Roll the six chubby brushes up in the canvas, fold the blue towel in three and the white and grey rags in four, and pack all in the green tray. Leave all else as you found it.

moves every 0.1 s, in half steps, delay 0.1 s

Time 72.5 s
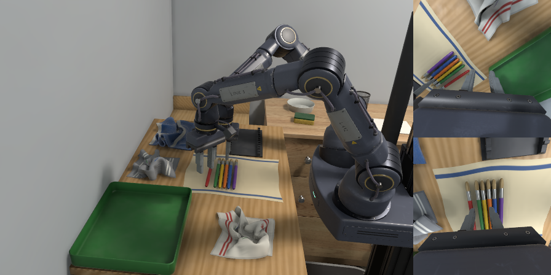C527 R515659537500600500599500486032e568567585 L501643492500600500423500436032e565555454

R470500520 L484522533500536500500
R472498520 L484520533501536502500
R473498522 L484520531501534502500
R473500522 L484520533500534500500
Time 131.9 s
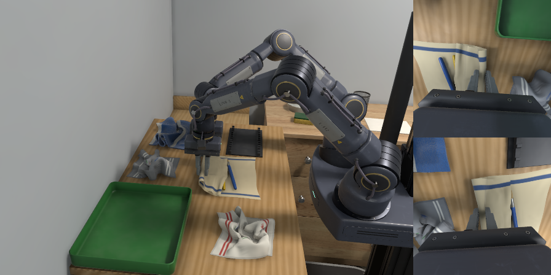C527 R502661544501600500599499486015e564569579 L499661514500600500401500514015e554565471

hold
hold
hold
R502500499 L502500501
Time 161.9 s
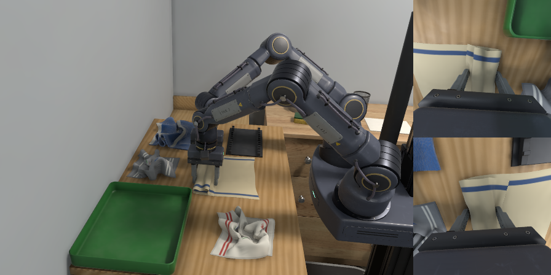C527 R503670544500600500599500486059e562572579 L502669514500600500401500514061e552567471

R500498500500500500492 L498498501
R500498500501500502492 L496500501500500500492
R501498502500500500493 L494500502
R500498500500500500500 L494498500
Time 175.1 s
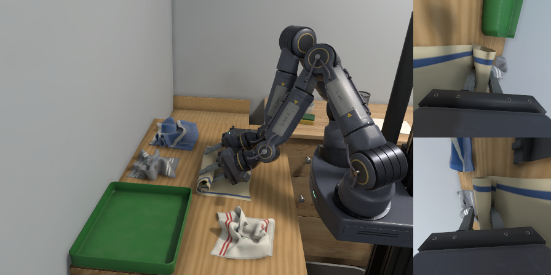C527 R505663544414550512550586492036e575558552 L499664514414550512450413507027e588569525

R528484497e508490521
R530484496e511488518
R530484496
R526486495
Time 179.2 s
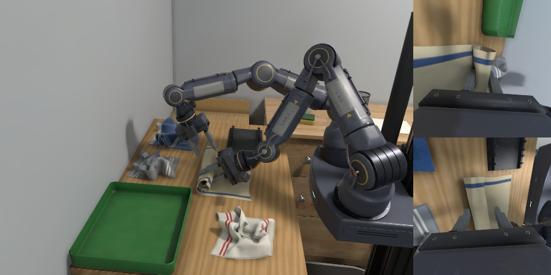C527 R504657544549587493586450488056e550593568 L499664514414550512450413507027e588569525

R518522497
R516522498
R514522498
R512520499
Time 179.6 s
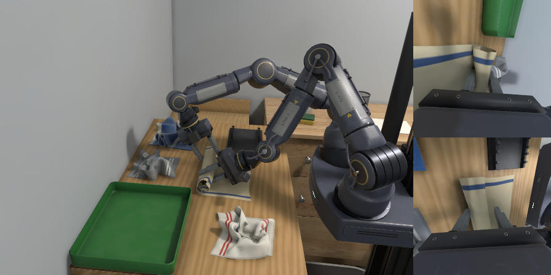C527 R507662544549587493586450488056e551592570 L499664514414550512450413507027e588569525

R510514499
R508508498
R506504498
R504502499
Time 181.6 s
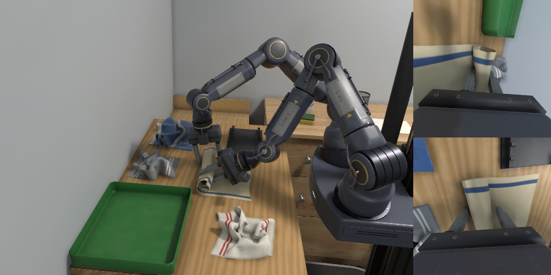C527 R506667544515599498598485486066e561573576 L499664514414550512450413507027e588569525

R500510500503500518500
R501510502502500516500
R499506498501500512500
hold
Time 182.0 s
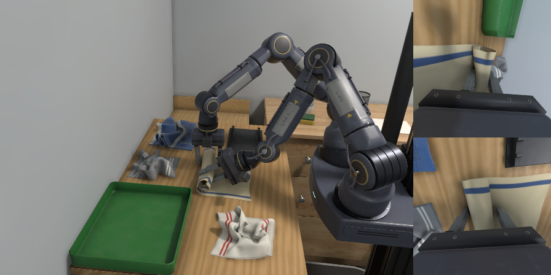C527 R505669544502600500599498486066e564570576 L499664514414550512450413507027e588569525

R502500499501500502500
hold
hold
hold
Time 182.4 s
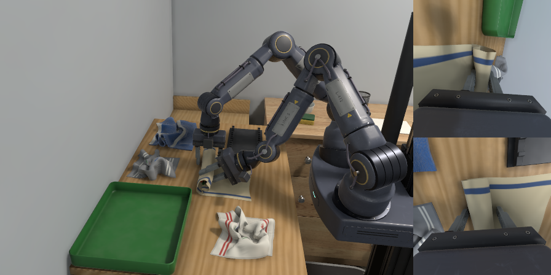C527 R505670544500600500599500486066e564569575 L499664514414550512450413507027e588569525

R502498499500500500497
hold
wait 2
R501498498500500500497
hold
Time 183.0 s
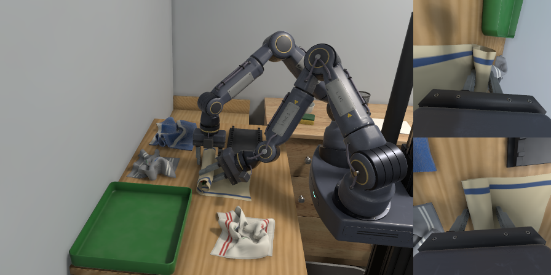C527 R505670544500600500599500486060e564569576 L499664514414550512450413507027e588569525

R502498499500500500497
hold
R502500499501500502497
hold
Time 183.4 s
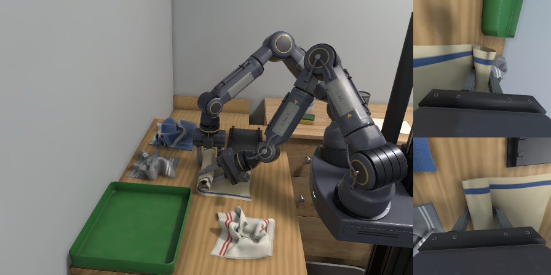C527 R505670544500600500599500486054e564569576 L499664514414550512450413507027e588569525

R501498498500500500497
hold
R502498499500500500497
hold
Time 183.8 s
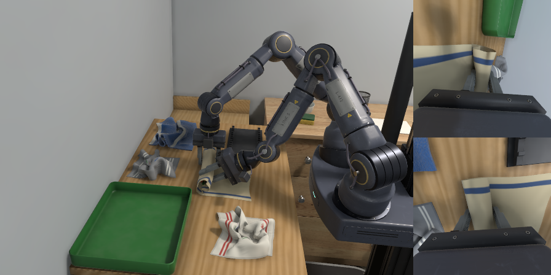C527 R505670544500600500599500486048e564569575 L499664514414550512450413507027e588569525

R502498499500500500497
hold
R500498500500500500497
hold
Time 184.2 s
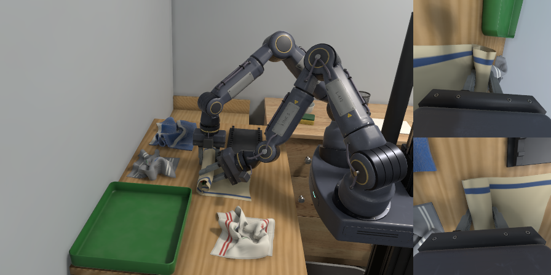C527 R505670544500600500599500486042e564569575 L499664514414550512450413507027e588569525

R502500499500500500497
hold
R502498499500500500497
R502498499
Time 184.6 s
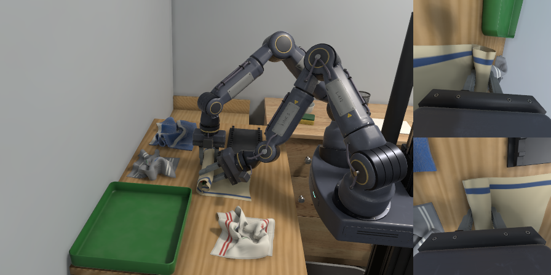C527 R505670544500600500599500486037e564570576 L499664514414550512450413507027e588569525

R502498499500500500497
hold
hold
hold
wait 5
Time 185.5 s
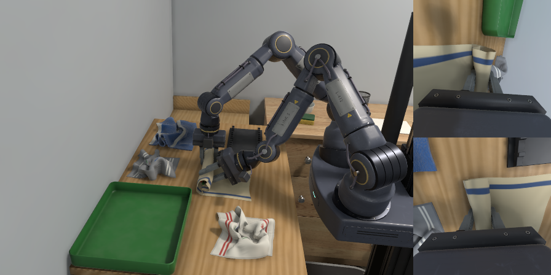C527 R505670544500600500599500486036e564569576 L499664514414550512450414507027e588569525

hold
L501498498500500500510
L499496498500500500509
L499494498
hold
L504494499
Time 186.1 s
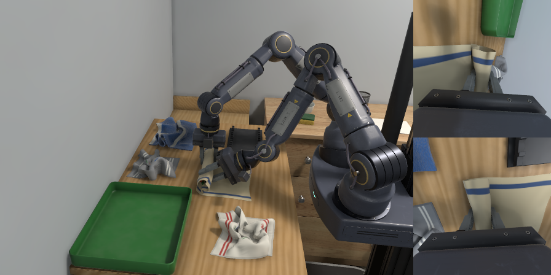C527 R505670544500600500599500486034e564569576 L499664514414550512450414508034e588568525

L508494500
L510494499
hold
hold
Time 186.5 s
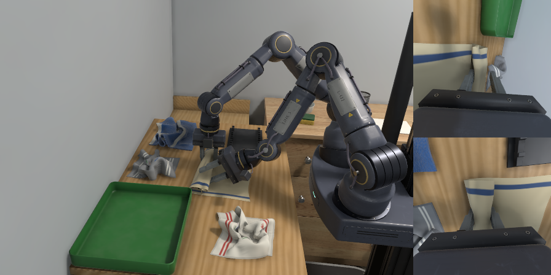C527 R505670544500600500599500486034e564570576 L500663514414550512450414507036e589568525

hold
hold
hold
hold
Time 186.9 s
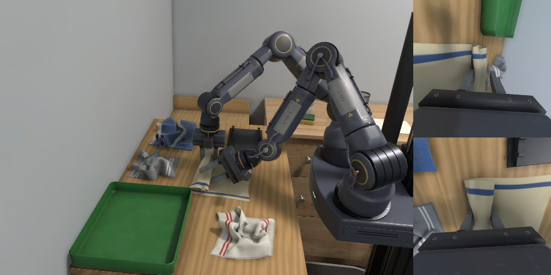C527 R505670544500600500599499486034e564570576 L500663514414550512450414507036e589568525

hold
L502498499
hold
hold
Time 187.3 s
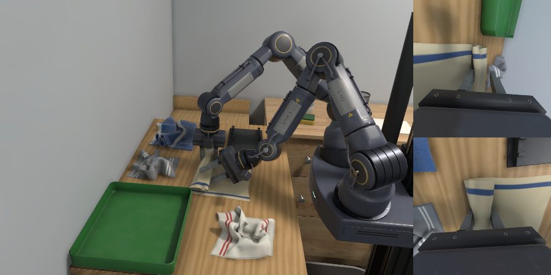C527 R505670544500600500599499486034e564570576 L500663514414550512450414507036e589568525

hold
R502498499500500500497
hold
hold
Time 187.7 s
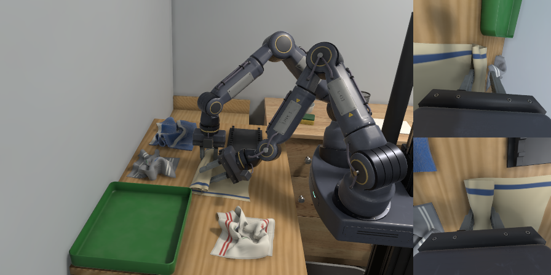C527 R505670544501600500599499486034e564570576 L500663514414550512450414507036e589568525

R501498498501500502500
hold
R501498498500500500497
R500498500500500500500
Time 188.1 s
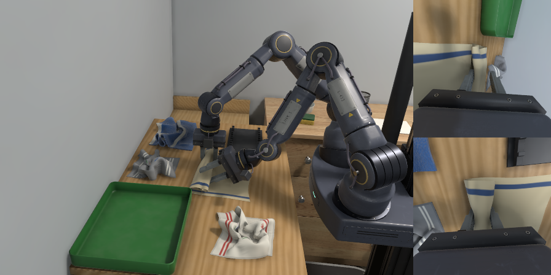C527 R505669544500600500599500486030e564569576 L500663514414550512450414507036e589568525

R502498499500500500497
R502498499
R501498498500500500497
hold
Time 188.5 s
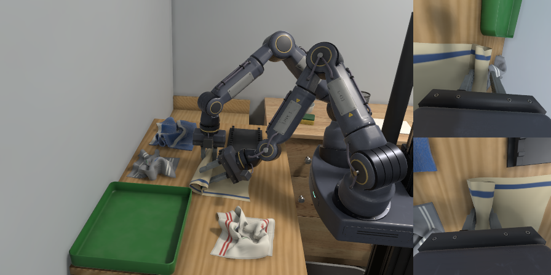C527 R505669544500600500599500486026e564569576 L500663514414550512450414507036e589568525

R502500499500500500497
L504496499
L508494498
L514492496
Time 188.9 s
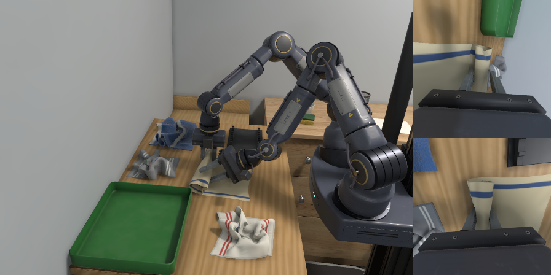C527 R505669544500600500599500486026e564569576 L501663514414550512450414507036e589567525

L518490497
L524486496
L526486495
L526486495
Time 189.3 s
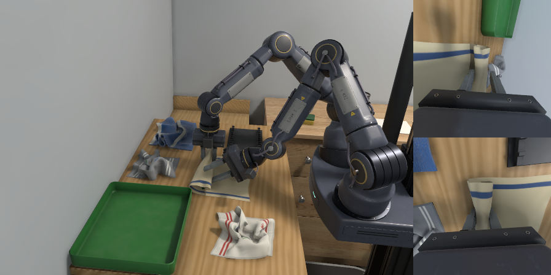C527 R505669544500600500599500486025e564569576 L504661513414550512450414507036e592566524

R501498498500500500497 L524486496
L522486496
L520490497
R502500499 L514494496
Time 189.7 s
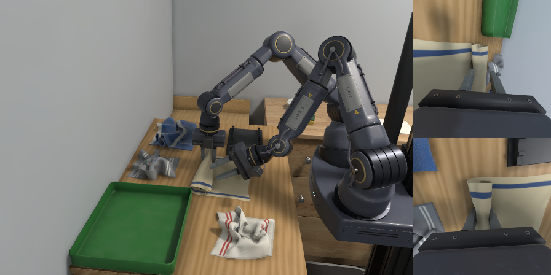C527 R505669544500600500599500486025e564570575 L509658512414550512450414507036e598562523

L510494497
hold
L502498499
hold
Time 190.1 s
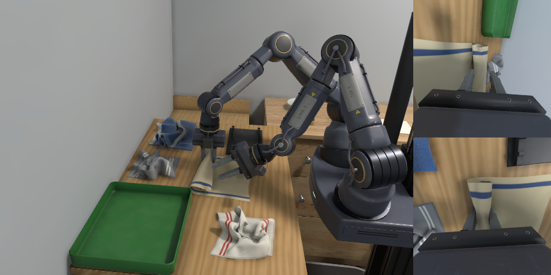C527 R505669544500600500599500486025e564570575 L510657512414550512450414507036e599562523

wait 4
L502498499499500498539
L500498500500500494500
L498496501499500488500
L498496499497500480500
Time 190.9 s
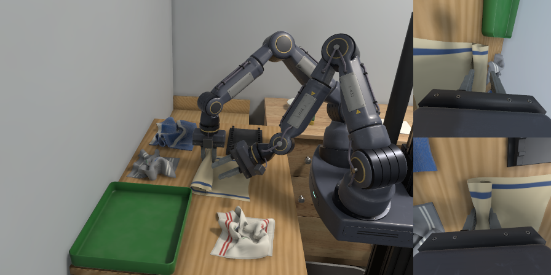C527 R505669544500600500599500486025e564570575 L510657512416553512448415507040e598561521

L496494499497500474500
L496492499496500470500
L496492499495500468500
L496492501495500468500
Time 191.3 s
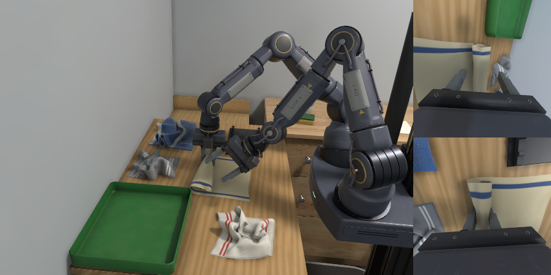C527 R505669544500600500599500486025e564570575 L509656512428568510432427510075e596553511

L496494501495500468500
L494494500495500468500
L494496500497500468500
L492498500497500468500
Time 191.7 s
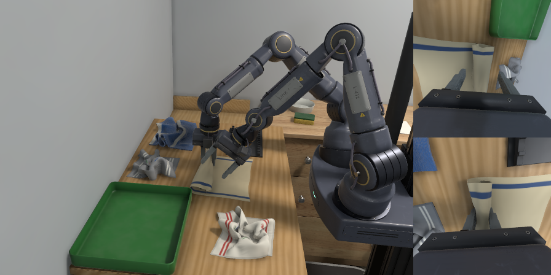C527 R505669544500600500599500486025e564570575 L507655513448585508416447512075e589547495

L490500501495500468500
L490502501495500468500
L490502501495500468500
L490500501495500468500
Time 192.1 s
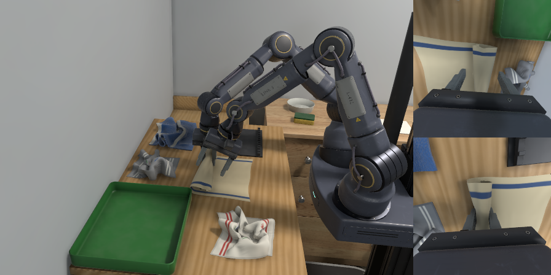C527 R505669544500600500599500486025e564569575 L505656513467594505407466514075e582548490

L492502502497500468500
L492506502497500468500
L494512502497500472500
L496516501496500476500
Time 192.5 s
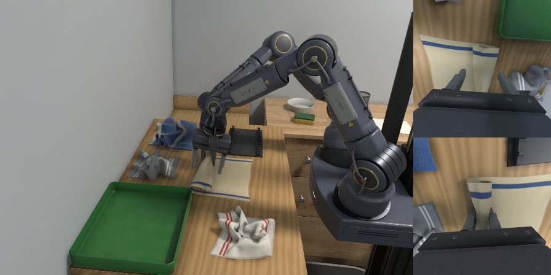C527 R505669544500600500599500486025e564569575 L502657513489599502402489514075e571554489

L498514501498500484500
L498510499499500490500
hold
hold
